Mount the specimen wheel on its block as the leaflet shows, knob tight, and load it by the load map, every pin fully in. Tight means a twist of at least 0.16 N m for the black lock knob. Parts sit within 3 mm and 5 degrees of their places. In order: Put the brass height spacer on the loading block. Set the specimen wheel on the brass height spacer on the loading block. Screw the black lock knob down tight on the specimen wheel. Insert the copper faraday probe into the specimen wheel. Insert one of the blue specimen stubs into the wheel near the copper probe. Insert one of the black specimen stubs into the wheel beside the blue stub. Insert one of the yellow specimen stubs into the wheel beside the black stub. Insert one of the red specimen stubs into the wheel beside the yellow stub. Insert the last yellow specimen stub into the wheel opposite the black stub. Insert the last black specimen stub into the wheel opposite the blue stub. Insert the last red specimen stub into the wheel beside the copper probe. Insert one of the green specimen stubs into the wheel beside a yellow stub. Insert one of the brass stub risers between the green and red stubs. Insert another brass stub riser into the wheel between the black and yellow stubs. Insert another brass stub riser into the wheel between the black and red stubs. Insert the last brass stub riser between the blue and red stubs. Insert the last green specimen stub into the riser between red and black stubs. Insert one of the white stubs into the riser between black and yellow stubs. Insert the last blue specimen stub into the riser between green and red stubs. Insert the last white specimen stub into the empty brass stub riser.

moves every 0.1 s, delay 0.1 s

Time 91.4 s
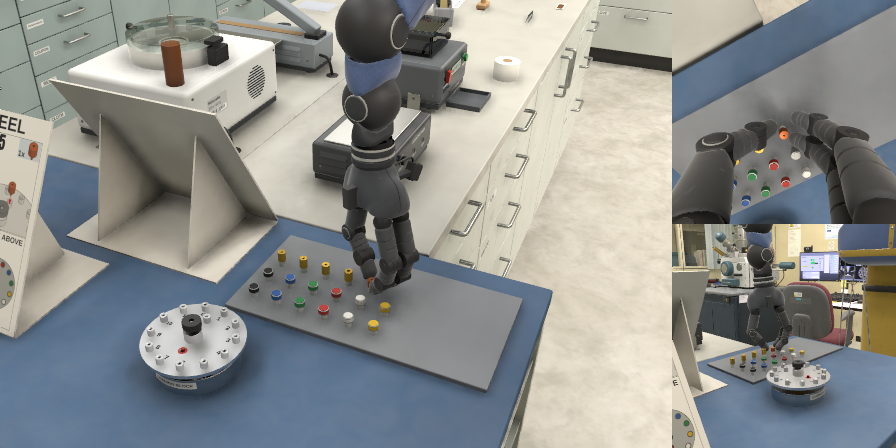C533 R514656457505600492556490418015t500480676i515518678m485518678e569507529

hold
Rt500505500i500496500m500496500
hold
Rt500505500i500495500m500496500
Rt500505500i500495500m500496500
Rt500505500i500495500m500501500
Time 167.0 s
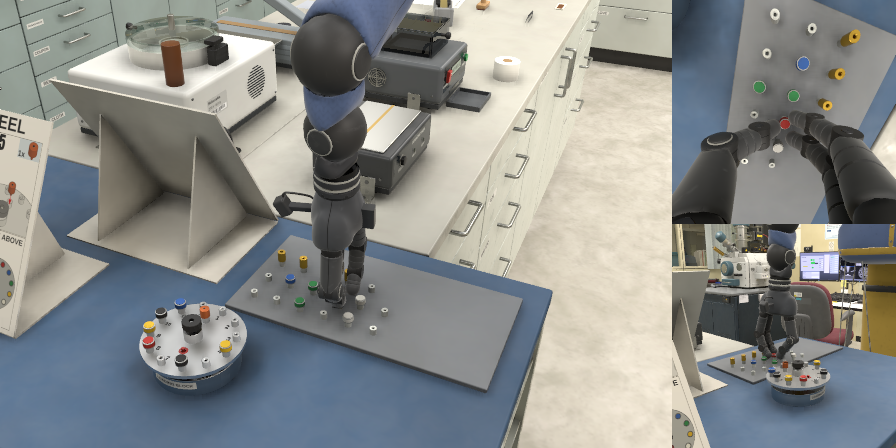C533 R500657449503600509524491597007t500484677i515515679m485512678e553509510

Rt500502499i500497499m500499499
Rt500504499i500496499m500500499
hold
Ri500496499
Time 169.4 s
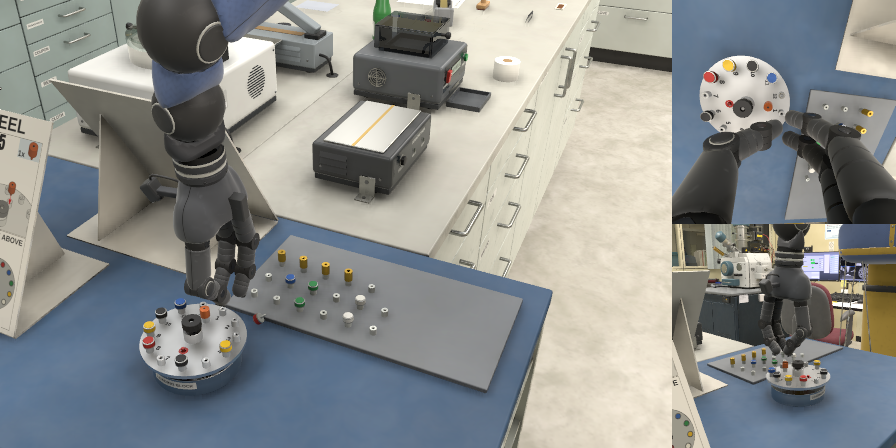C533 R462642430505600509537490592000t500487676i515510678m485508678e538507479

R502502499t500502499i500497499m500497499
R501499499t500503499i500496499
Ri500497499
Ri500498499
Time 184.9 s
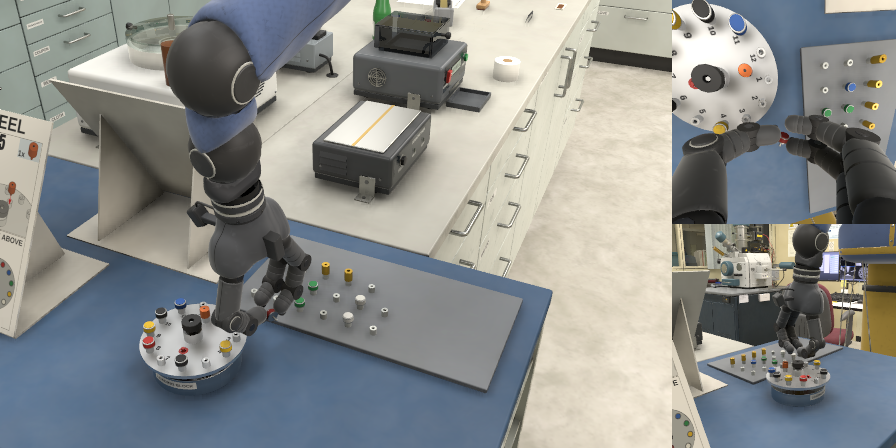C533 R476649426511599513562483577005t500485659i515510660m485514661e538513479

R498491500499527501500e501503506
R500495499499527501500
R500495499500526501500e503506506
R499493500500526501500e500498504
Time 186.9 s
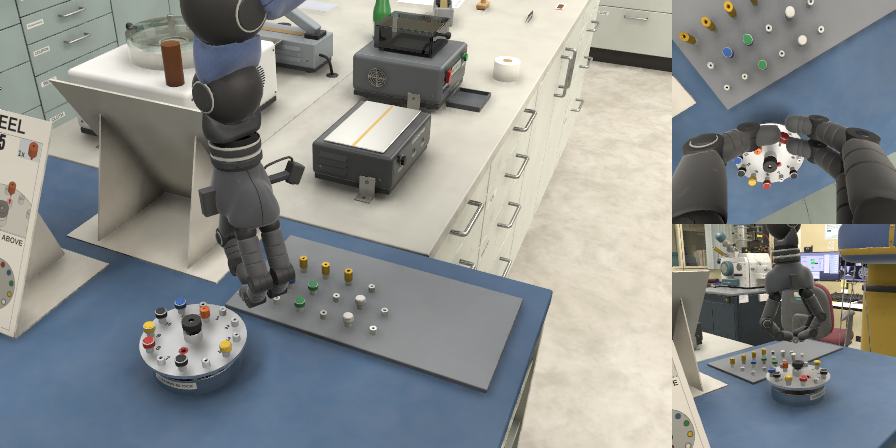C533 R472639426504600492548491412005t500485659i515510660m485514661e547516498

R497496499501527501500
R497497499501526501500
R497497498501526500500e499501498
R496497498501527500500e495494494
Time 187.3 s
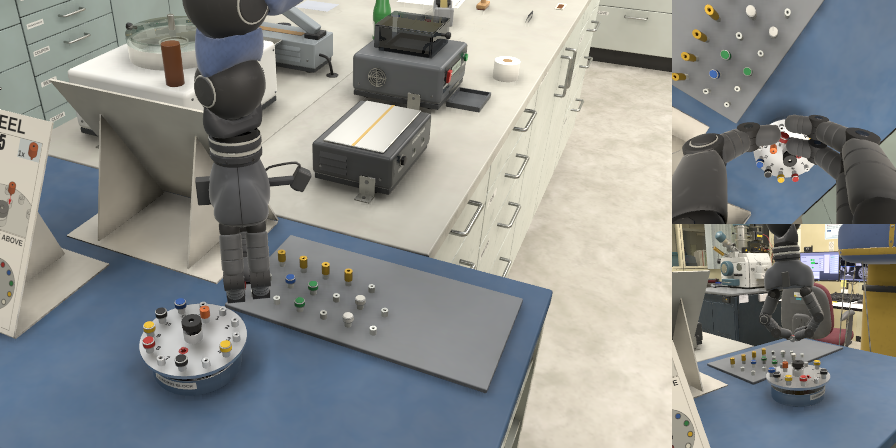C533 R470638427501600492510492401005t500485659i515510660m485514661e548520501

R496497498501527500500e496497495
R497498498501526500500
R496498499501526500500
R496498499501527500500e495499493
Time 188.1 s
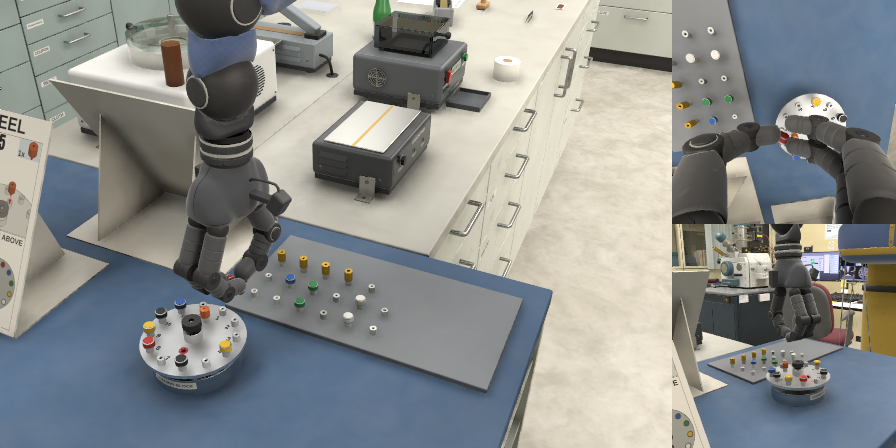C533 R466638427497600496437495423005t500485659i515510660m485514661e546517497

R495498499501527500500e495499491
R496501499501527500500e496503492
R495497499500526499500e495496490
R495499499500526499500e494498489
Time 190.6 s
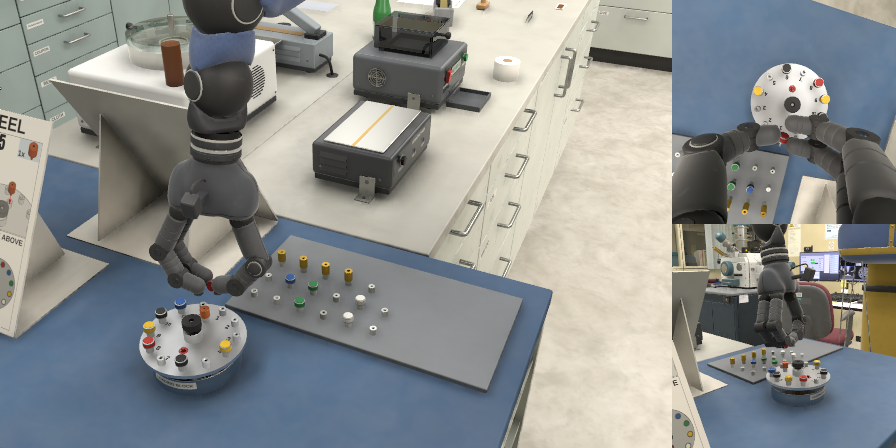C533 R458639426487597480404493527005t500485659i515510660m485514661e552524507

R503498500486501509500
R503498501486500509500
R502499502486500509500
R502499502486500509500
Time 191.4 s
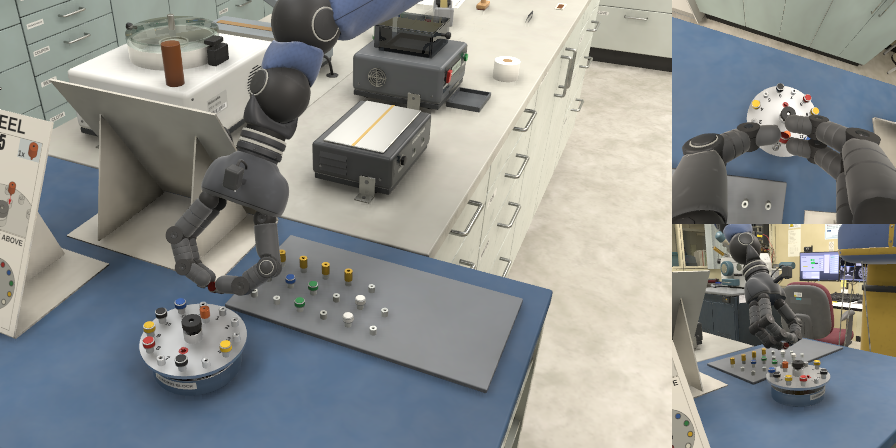C533 R459639427465577447408481534005t500485659i515510660m485514661e576542531

R503500502486500509500
R503500502486501509500
R503501501486501509500
R503501501486501509500e525529506
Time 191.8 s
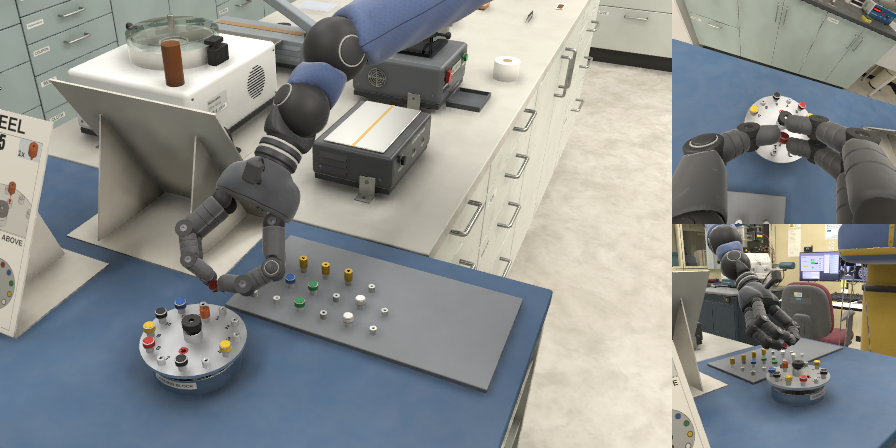C533 R459639427457561434410477538005t500485659i515510660m485514661e588553537

R502501501486500510500m500497498
R502501502486500510500
R503502502486501509500
R503502502486501509500
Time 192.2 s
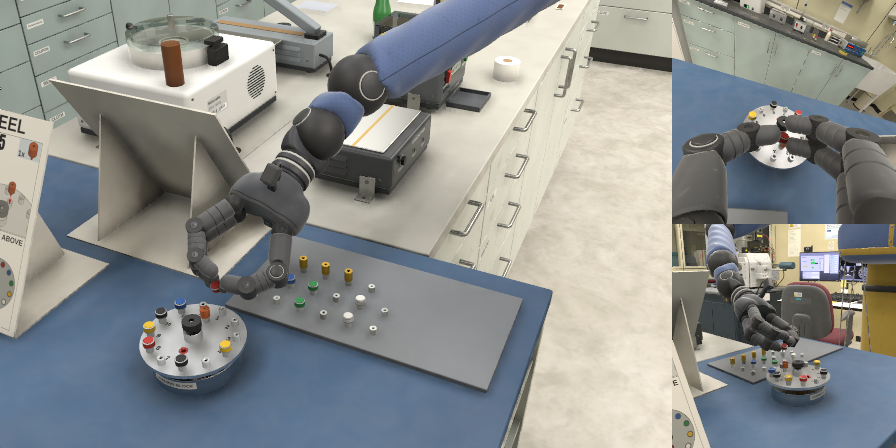C533 R460639428450542424413474542005t500485659i515510660m485514660e597564539

R502502501486501509500
R502503501486501509500e513531490
R502503501487501509500
R502504500489500508500
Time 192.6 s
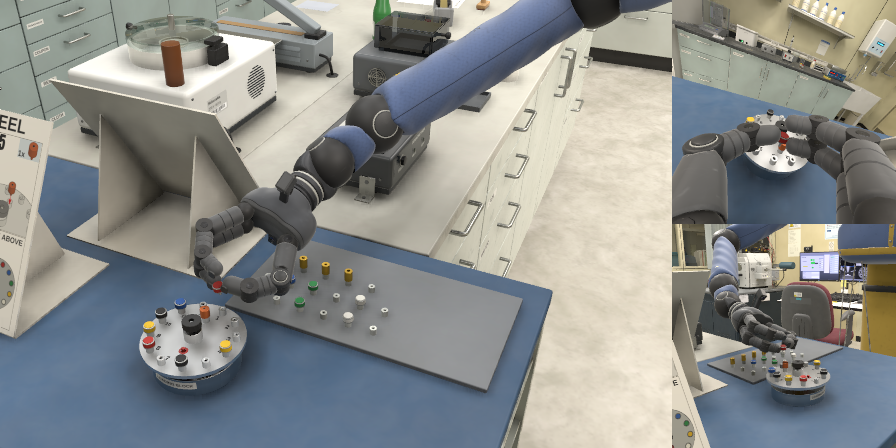C533 R460640429446520419417472549005t500485659i515510660m485513660e604576537

R502506499492500506500
R501507499495501503500
R501508499
R501505499
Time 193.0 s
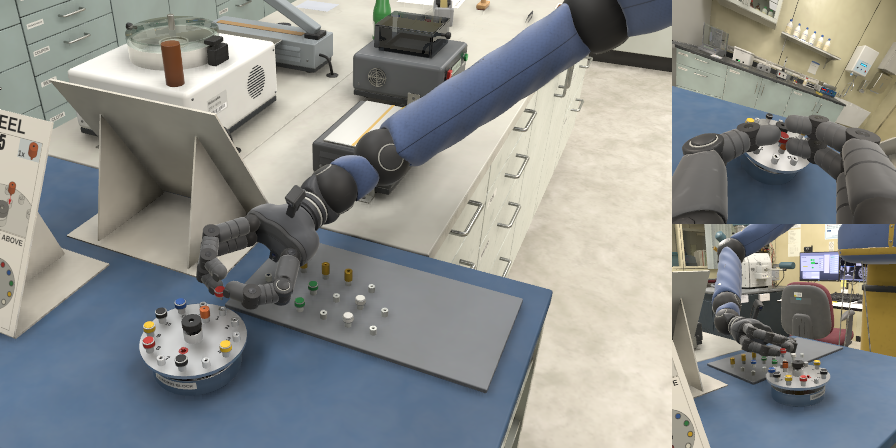C533 R461643430444506417419472552005t500485659i515510660m485514660e607586533

hold
hold
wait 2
R500499499
hold
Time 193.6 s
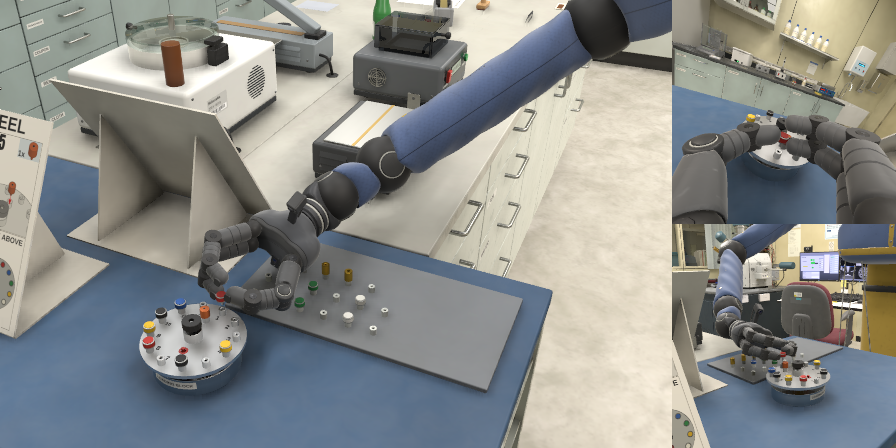C533 R461644430444506417420472553005t500485659i515510660m485514660e607586532

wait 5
R502499500
hold
R502500500
R502500500
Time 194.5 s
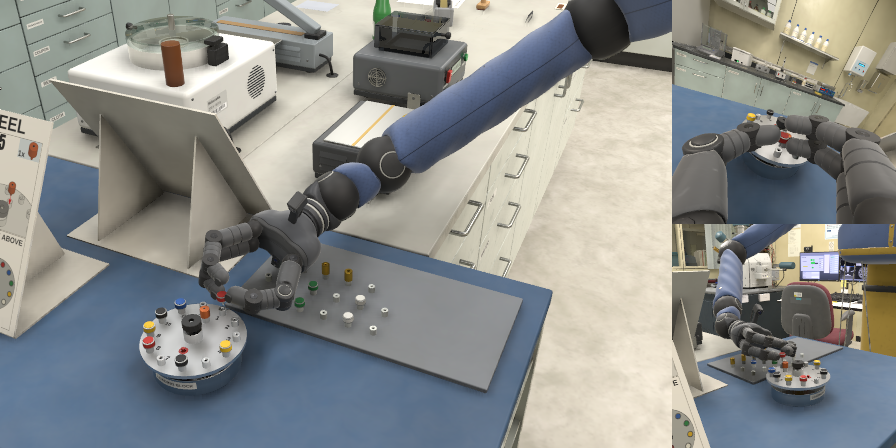C533 R461644430444506417420472553005t500485659i515510660m485514660e607587532

R501501500
hold
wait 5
R501499499
R501500499
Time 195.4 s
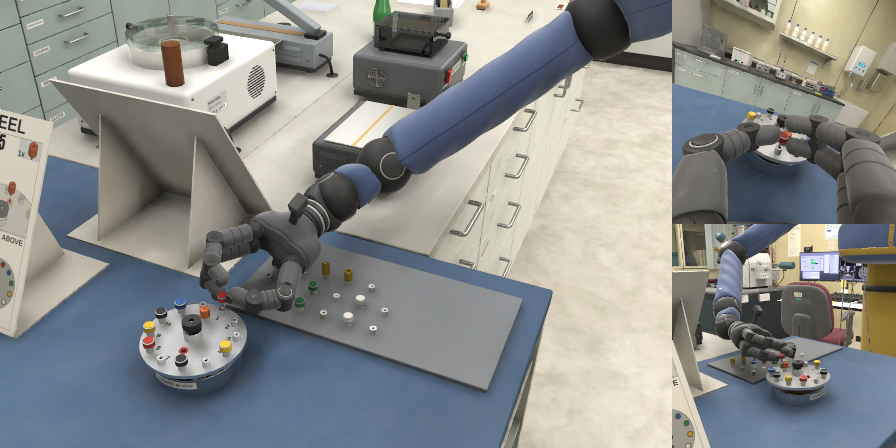C533 R461645431444506417420472553005t500485659i515510660m485514660e607587532

R501501499
R501501499
R501501499
R500501499
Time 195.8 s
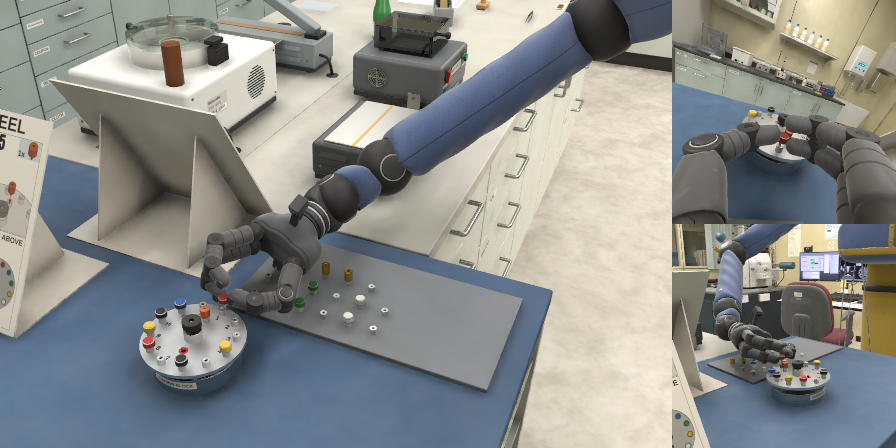C533 R462646431444506417420472553005t500485659i515510660m485514660e608587532

R500501499
R501502499
R501503499
R501503498
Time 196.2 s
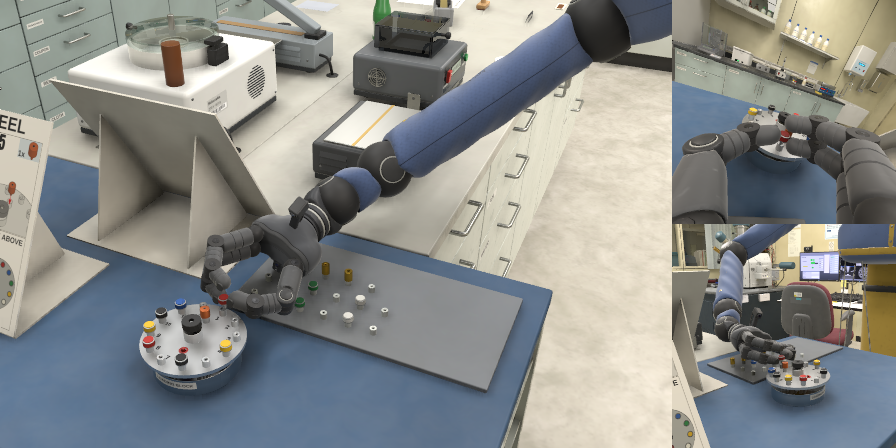C533 R462647431444506417420472553005t500485659i515510660m485514660e607588532

hold
Rm500498500
R500498499
Rt500503500i500497500m500501501
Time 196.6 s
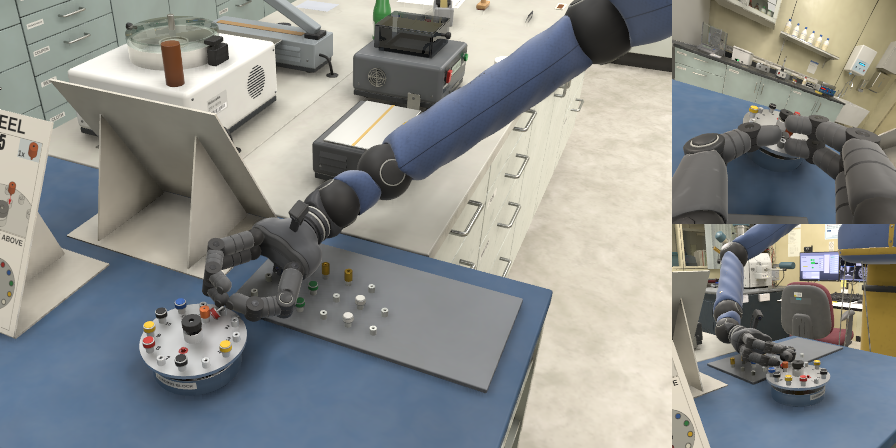C533 R462648431444506417420472553002t500486658i515510660m485511659e607588531

Rt500505500i500496500
hold
R501499499t500503500
R502499500t500499500i500502500m500501500
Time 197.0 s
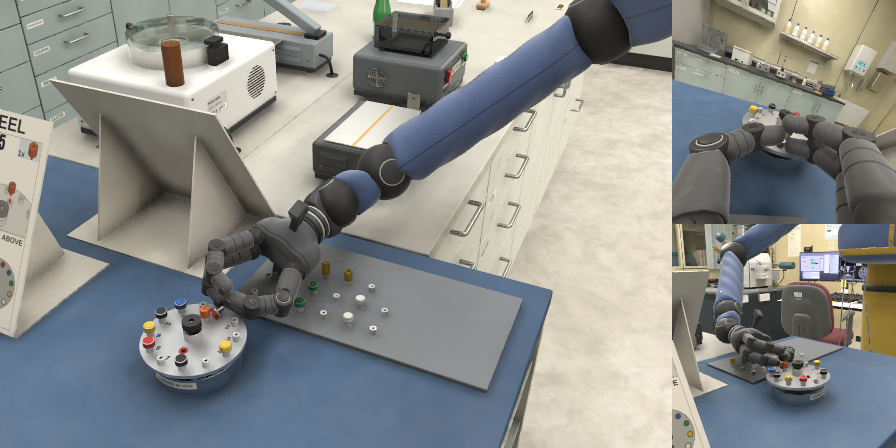C533 R461648431444506417420472553000t500490658i515507660m485512660e607588531

R502498500t500495500i500506500m500503500
Rt500492500i500509500m500504500
hold
hold
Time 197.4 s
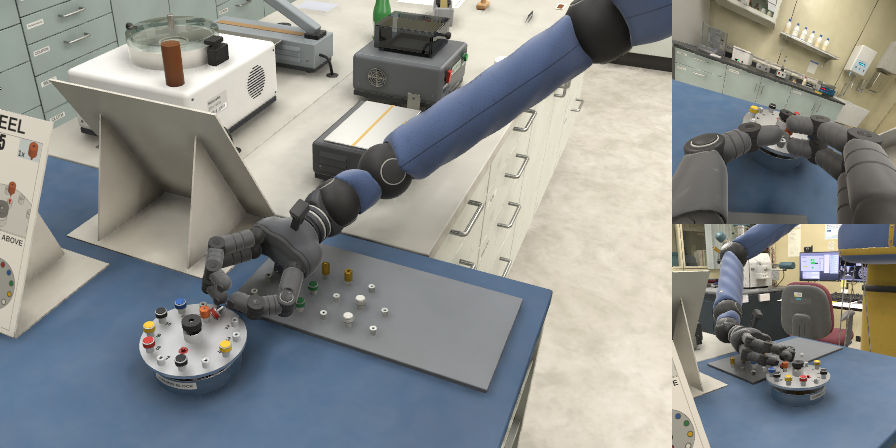C533 R462647431444506417420472553007t500485658i515513660m485515660e608588531

hold
R501494500
R502488501
R501483501501500500500
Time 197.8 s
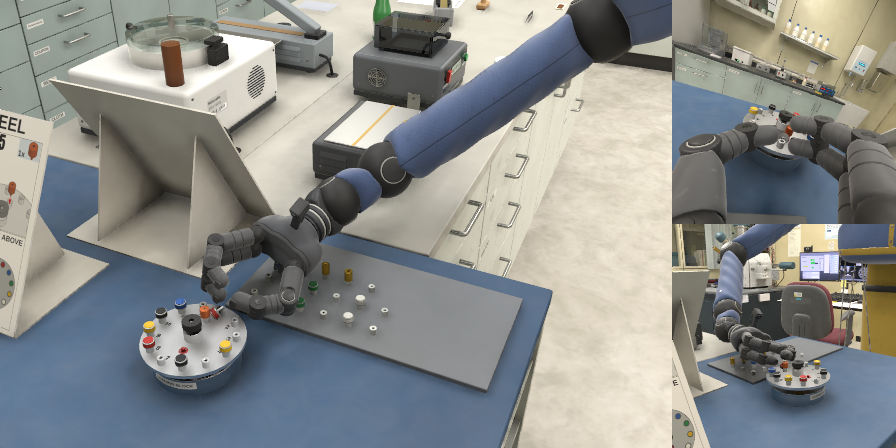C533 R462646431444506417420472553011t500483658i515516660m485516660e608588532

R501483499502500499500e498487508
R500486498506499496500
R500492498511499493500
R500493497513499492500
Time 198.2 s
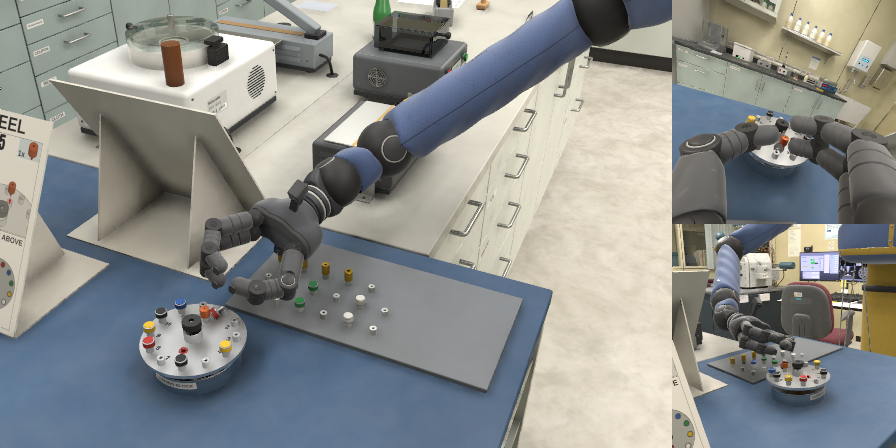C533 R462640432444512418419472551011t500483658i515516660m485516660e608582536

R500494498514499491500
R500494499514499491500
R500493498514499491500
R500494497514499491500e480467503
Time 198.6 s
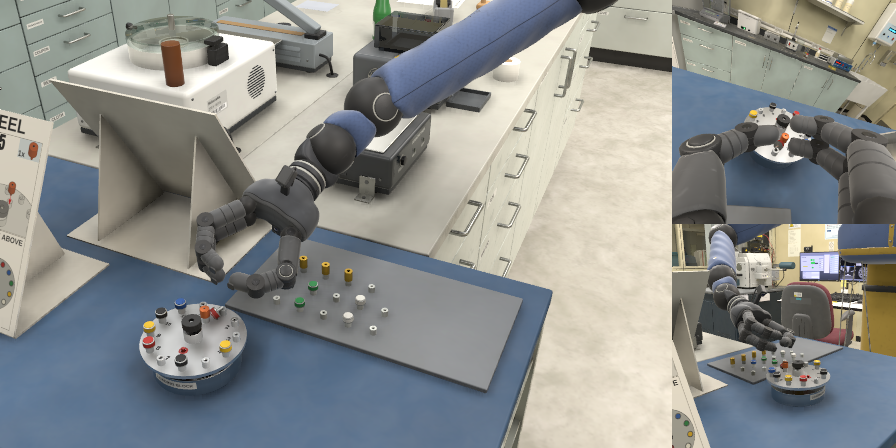C533 R462640431448534422415473545011t500483658i515516660m485516660e603570540

R500494497514499491500e477466501
R500494498515499491500
R500494498515500491500
R499494498514500491500
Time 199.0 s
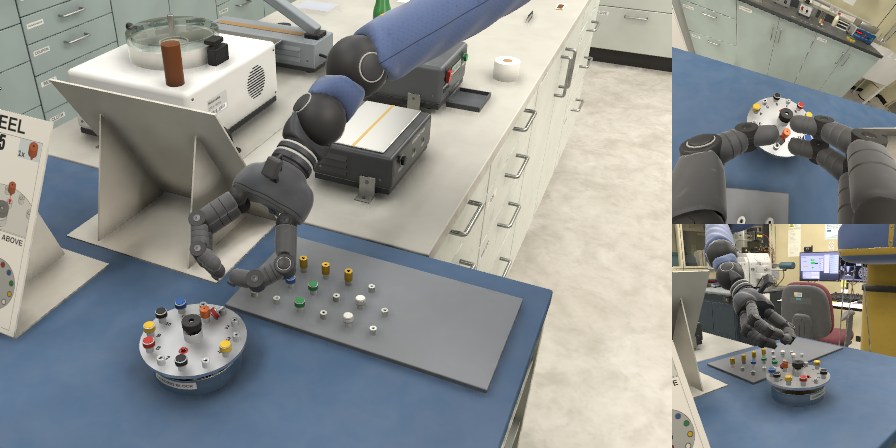C533 R462638431454555431411475539011t500483658i515516660m485516660e595557541

R500495497514499490500
R500495497515499490500
R499495497515499491500
R499494496514499491500e467470480
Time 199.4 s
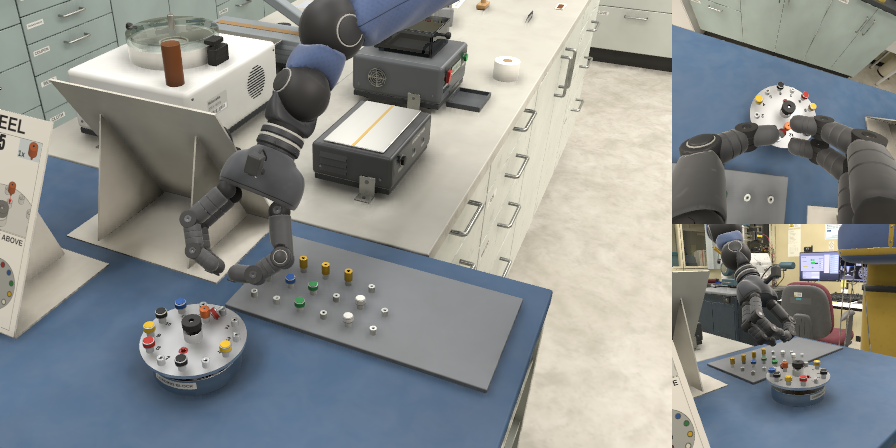C533 R462638431462573443408480535011t500483658i515516660m485516660e584545537

R500495496514499491500e466470477
R500495497514500491500
R500495498515500490500
R500495497515499490500
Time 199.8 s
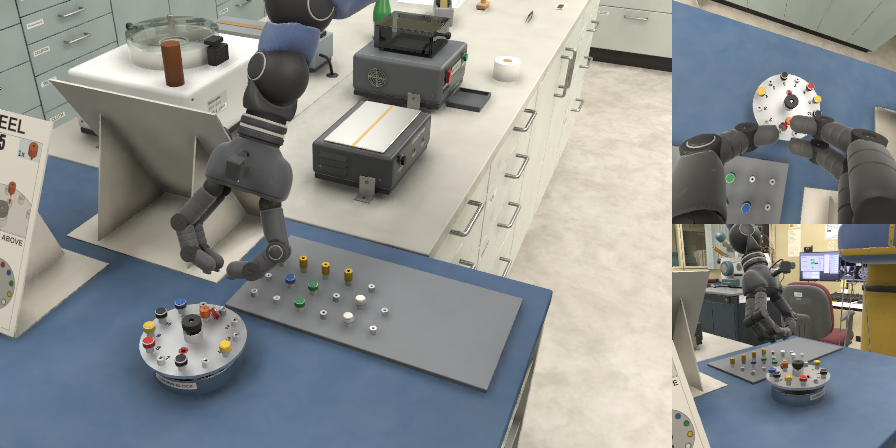C533 R462637431472587458406485531011t500483658i515516660m485516660e572534530

R499495496514499490500
R500496496514500491500
R500495497514500491500e467477460
R500495496515499491500
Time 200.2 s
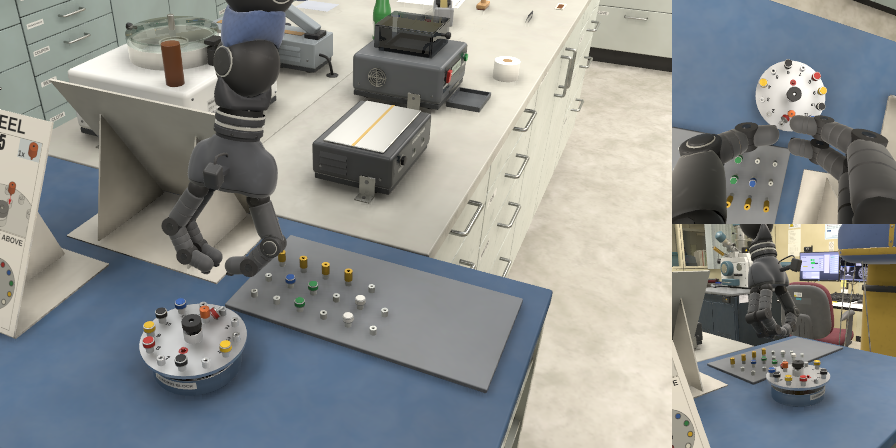C533 R462635431484596476404491528011t500483658i515516660m485516660e560524517

R499494497515499491500
R500495496514499491500
R501496497512500492500
R501497497508500495500
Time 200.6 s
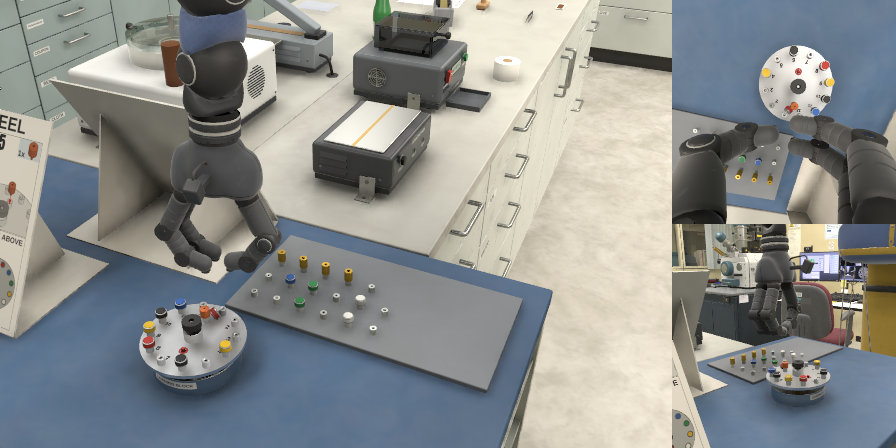C533 R462634431497600495403498526011t500483658i515516660m485516660e548516501

R501498498
hold
hold
hold
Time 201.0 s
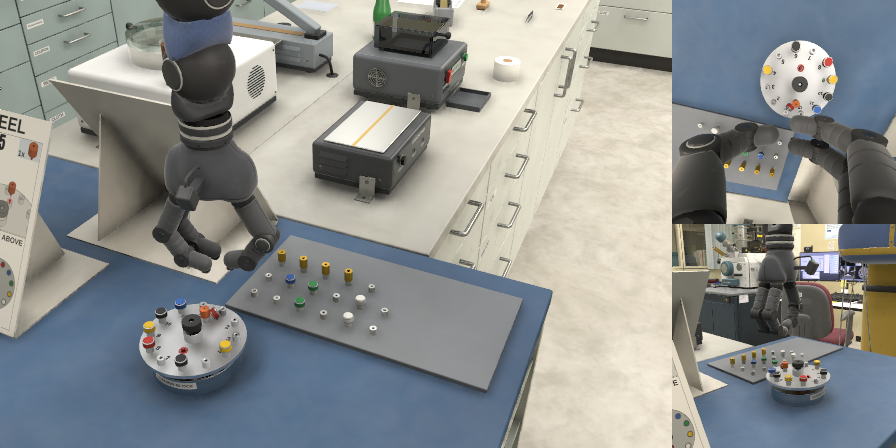C533 R462633431499600500403500526011t500483658i515516660m485516660e545514494

hold
hold
R500499497
hold
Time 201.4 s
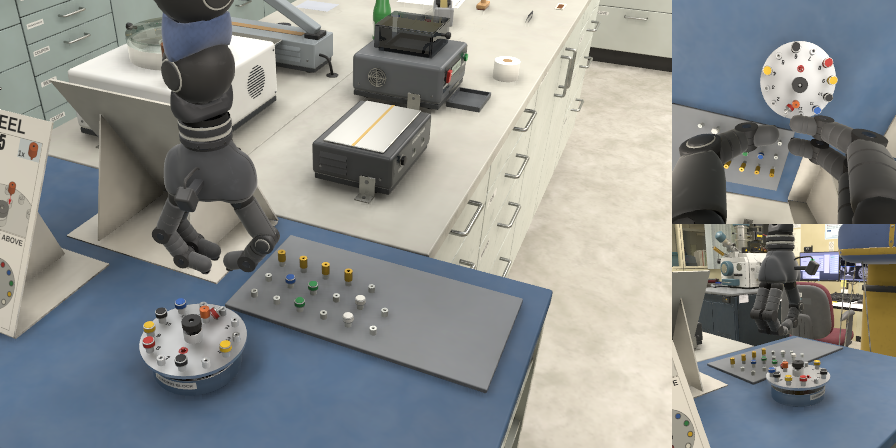C533 R462633431500600500403500526011t500483658i515516660m485516660e544514494

hold
R501499499
hold
R501500499500494500500t500496500i500504500m500504500
R501501498500483500500
R500502498500474500500e495493493
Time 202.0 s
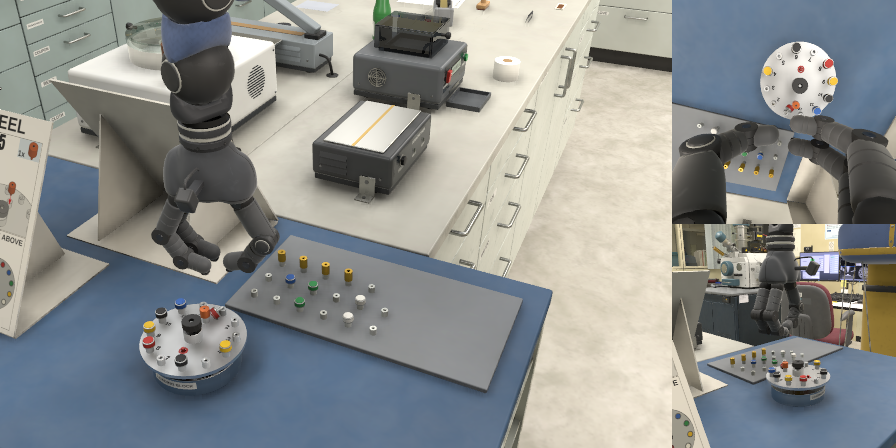C533 R462634431500600500403500523012t500482658i515517660m485517660e544514493

R500503498500469500500
R500502498500468500500
R500502499500468500500
R500502499500469500500e496491492
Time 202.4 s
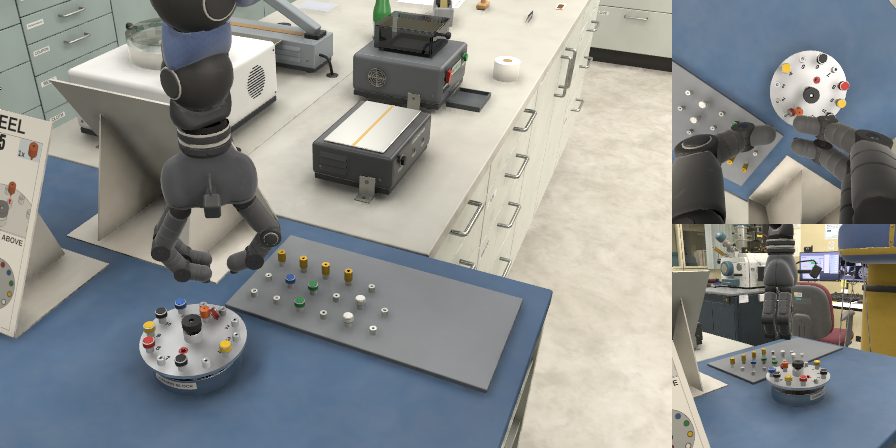C533 R461635431500600500402500481018t500479658i515520660m485520660e543511491

R501502499500469500500
R501501498500468500500
R500502498500468500500
R500502498500468500500e496492490
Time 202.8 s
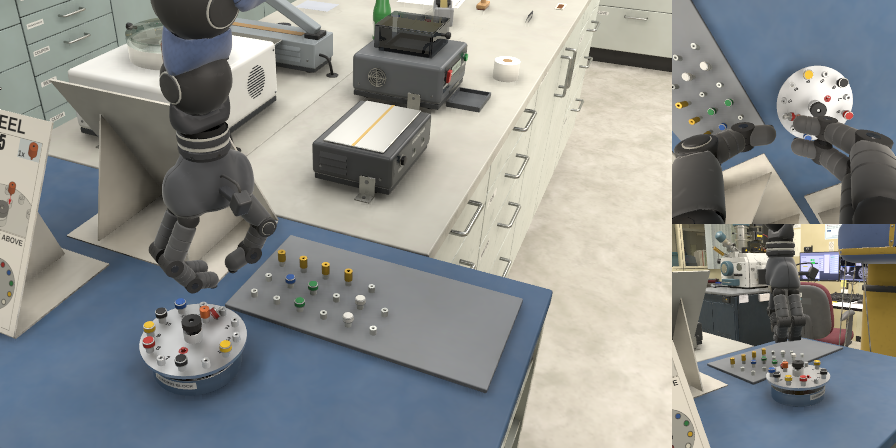C533 R461637431500600500421500439018t500479658i515520660m485520660e542506489

R500502498500469501500
R500501499500469501500
R501502498500469500500
R501503498500468500500e495491486
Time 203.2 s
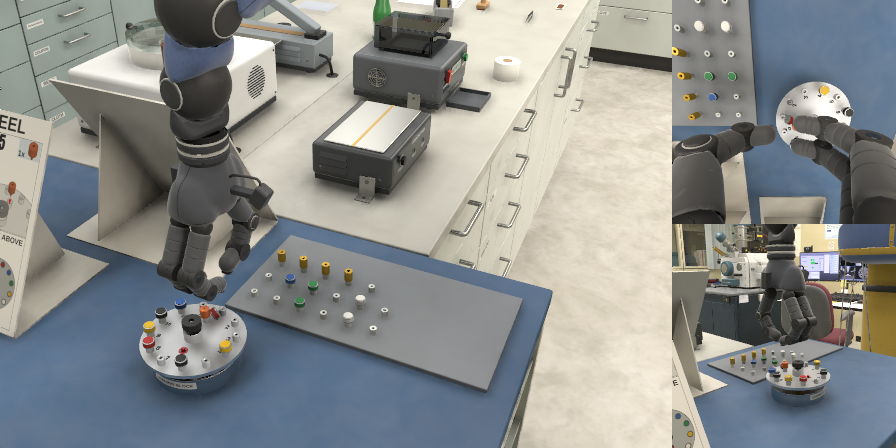C533 R461638430500600500457500410019t500479658i515520660m485520660e541502486

R500502498500468500500
R500501498500469500500e497499492
R501502498500469500500e499507499
R501503499500468500500
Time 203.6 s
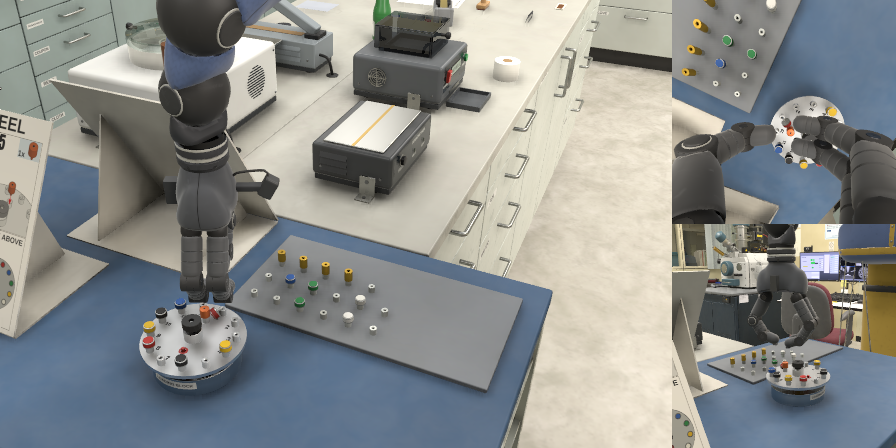C533 R461640430500600500502500400019t500479658i515520660m485520660e540498482

R500503499500468500500e498508497
R500502498500469500500
R501503498500471501500e499507499
R500501498500478501500e500511502
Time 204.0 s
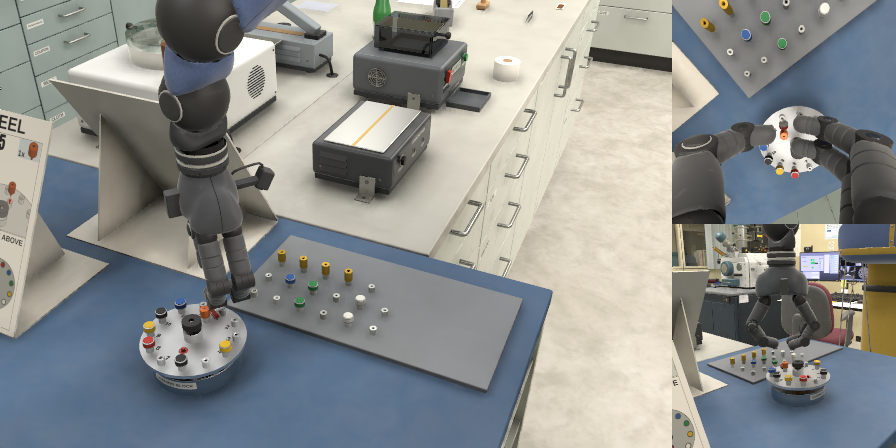C533 R461642430501600500547499412019t500479658i515520660m485520660e540499482

R501501499500489500500
hold
hold
hold
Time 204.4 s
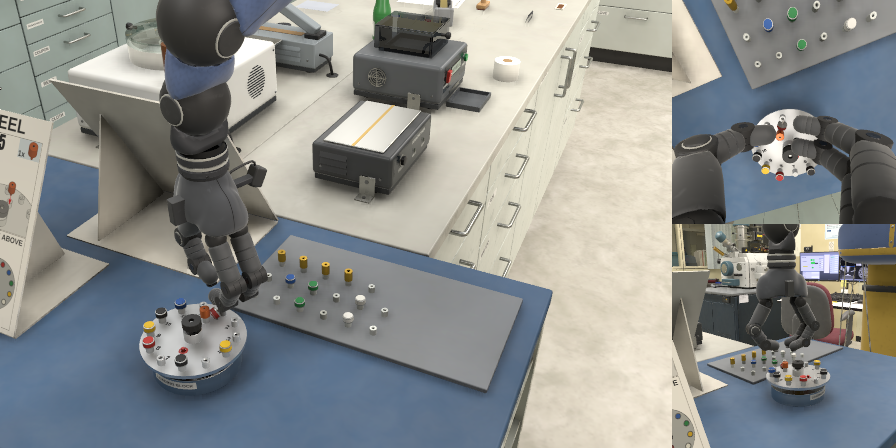C533 R460642430500600500564499423019t500479658i515520660m485520660e540501483

hold
hold
hold
R501498500
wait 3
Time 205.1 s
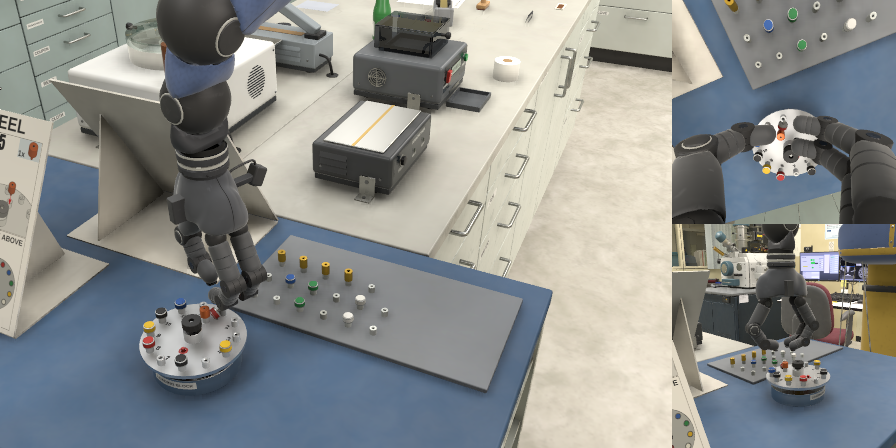C533 R460642430500600500564500423019t500479658i515520660m485520660e540501483

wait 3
R500502499500503496500
R500506499500506491500
R500510498499508488500
R500511498499509488500
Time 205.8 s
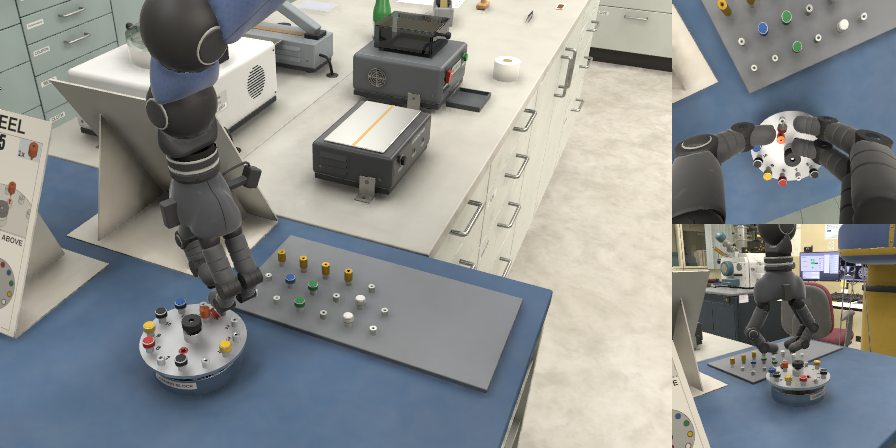C533 R460644430508600499559494420019t500479658i515520660m485520660e538504479

R501511498500506492500
R502511499
R502510499
R501507500
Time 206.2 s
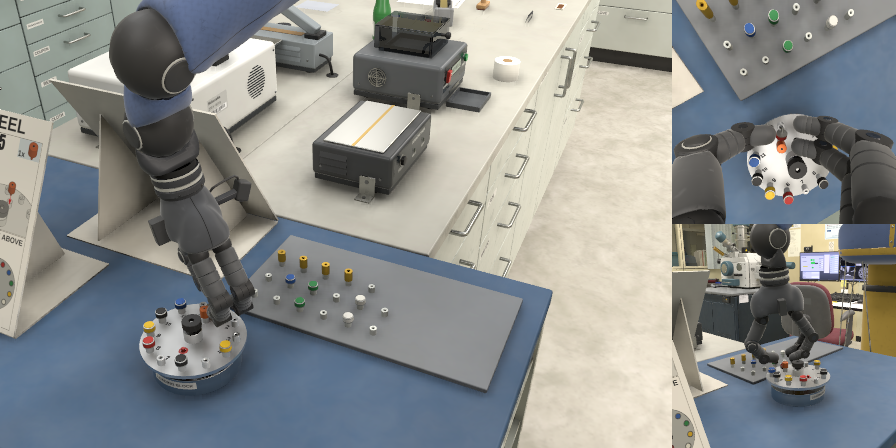C533 R461649430518598497553488416019t500479658i515520660m485520660e536511471

R501504499500500500500
R501502499
hold
hold
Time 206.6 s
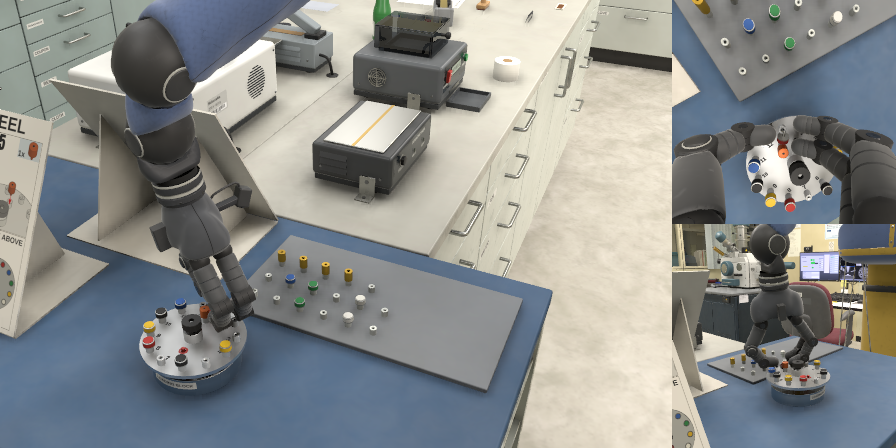C533 R460651430518598497553488416019t500479658i515520660m485520660e535513470

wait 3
Rt500506500i500495500m500495500
hold
Rt500506500i500495500m500495500
Ri500495500m500495500
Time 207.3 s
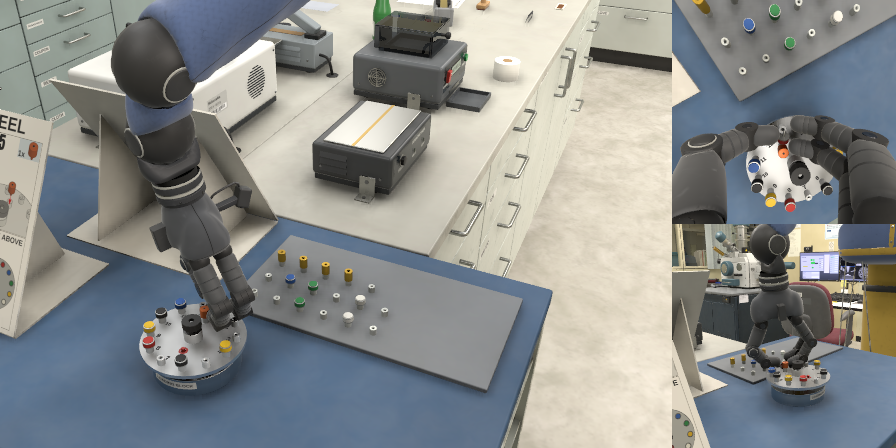C533 R460651430518598497553488416010t500484658i515516660m485516660e535513471

Rt500498500i500495500m500495500
Ri500495500m500500499
Ri500495500m500501499
Rt500501500i500501500m500499500
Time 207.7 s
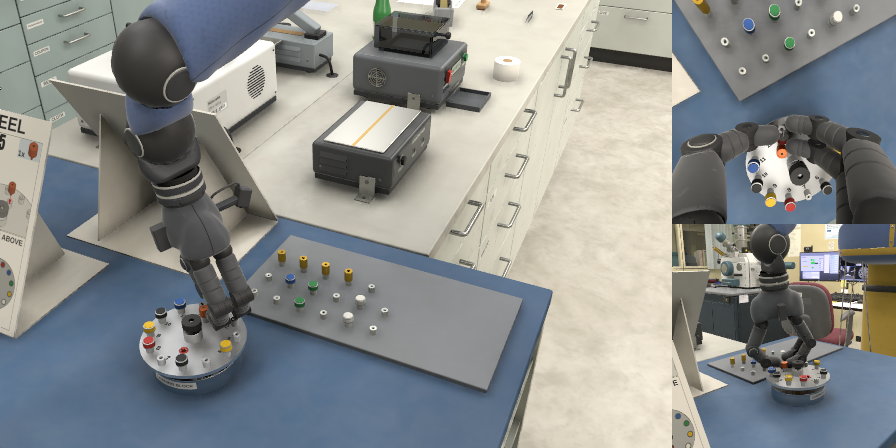C533 R460651430518598497553488416007t500483659i515510660m485514660e535513471

Ri500501500m500497500
hold
Rt500502499
hold
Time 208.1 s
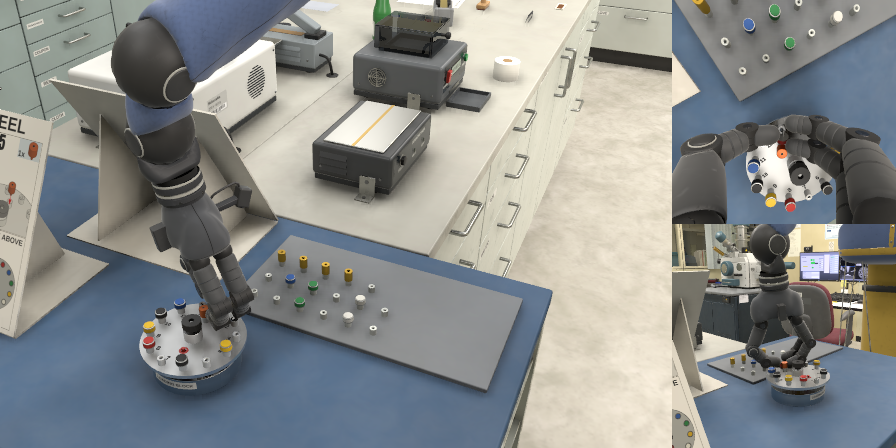C533 R460651430518598497553488416006t500483659i515510660m485513660e535513471

hold
hold
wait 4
R501496498
R501493498
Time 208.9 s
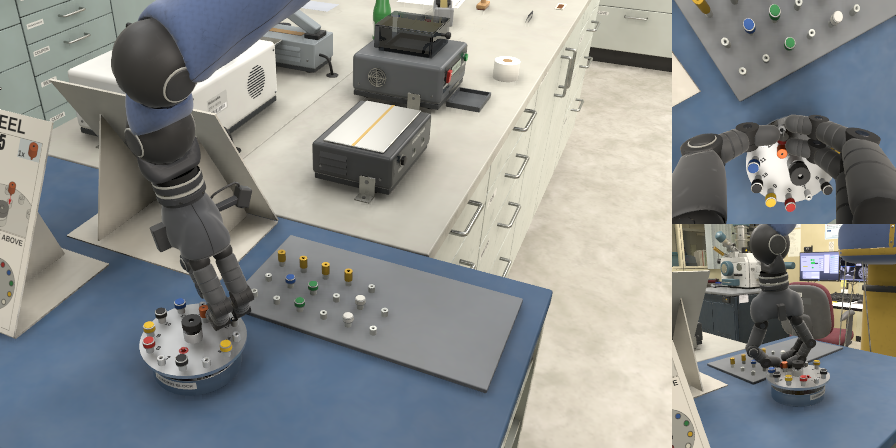C533 R460651430518598497553488416006t500484659i515510660m485513660e535513471

R501491499
R501490499
R501490499
R501490499
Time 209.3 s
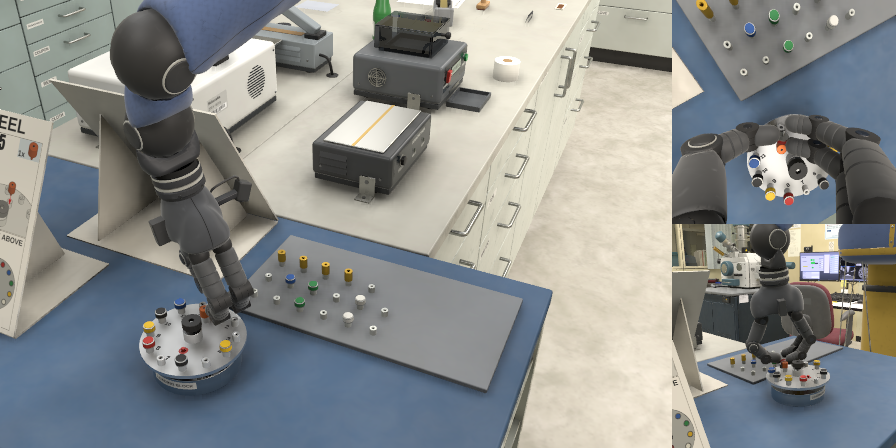C533 R461648430518598497553488416006t500484659i515510660m485513661e536511471

R501491499
R500493499
R500495499
hold
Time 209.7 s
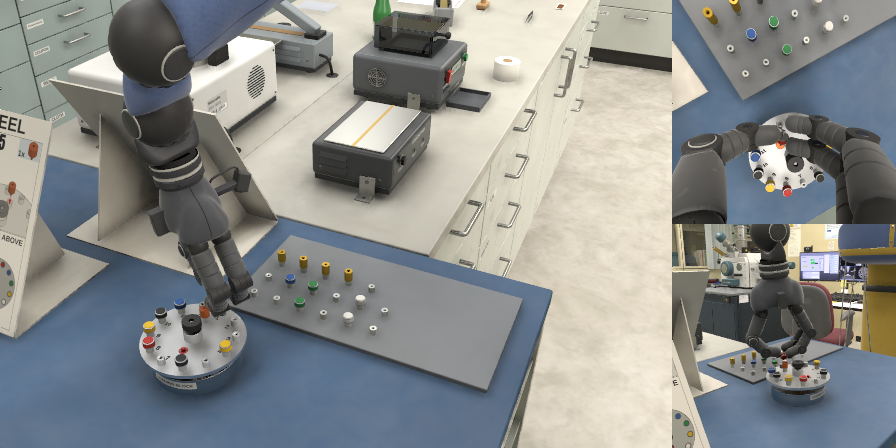C533 R460645430518598497553488416006t500484659i515510660m485513661e536509472

hold
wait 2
R504496496
R508494493500499501500
R515494488499496503500
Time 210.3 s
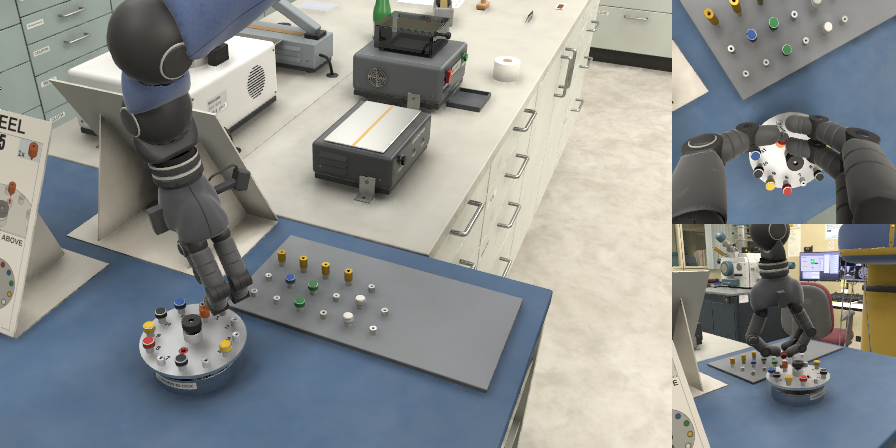C533 R461645430518598497553488416006t500484659i515510660m485513661e536508472

R522496483498493505500
R526498481498492507500
R526500481498492508500e509493523
R526501481497491508500e509494522
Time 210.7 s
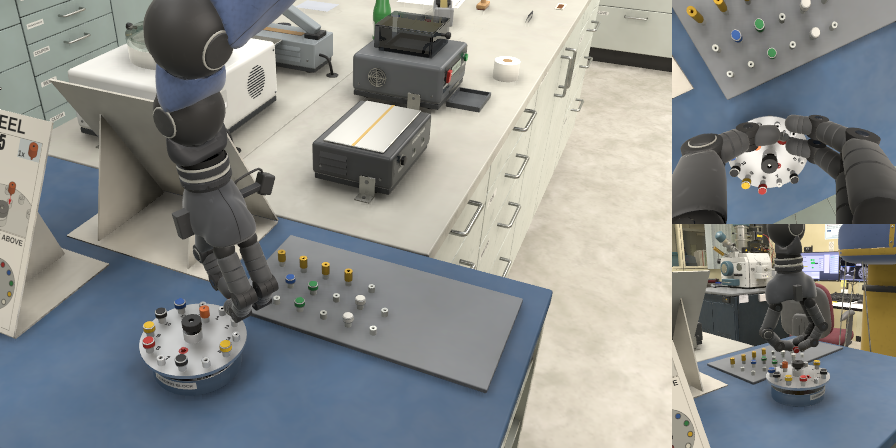C533 R470644423510599497561491422005t500484659i515510660m485513661e540503483

R526502480497491508500
R525505481497491508500
R523512483497491508500
R517519487497491507500
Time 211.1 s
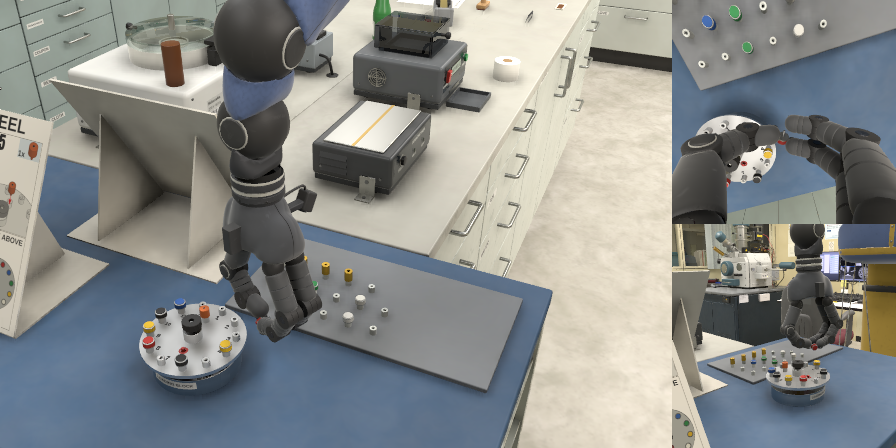C533 R479645416499600494571496430005t500484659i515510660m485513661e543502489

R511526491498492507500
R507528495498495505500e501518503
R505527496499497503500e499519500
R503520497499498502500e499517500
